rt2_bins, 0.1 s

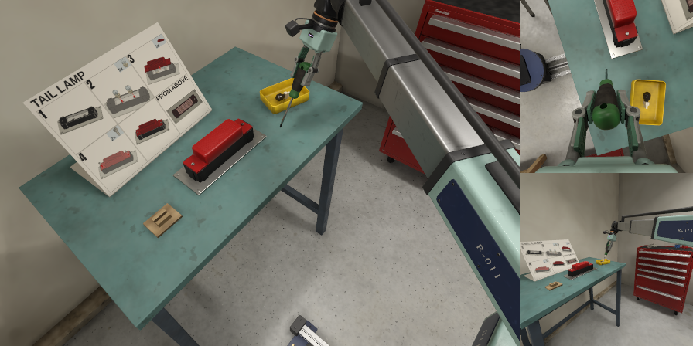R 756 -380 183, 13 40 -91, 97 -25 3, 33. Base. Camera 298 238 733, 46 -43 -78, -74 -67 -7

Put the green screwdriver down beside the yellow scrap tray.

0 126 125 120 130 128 127 184 128 128 128
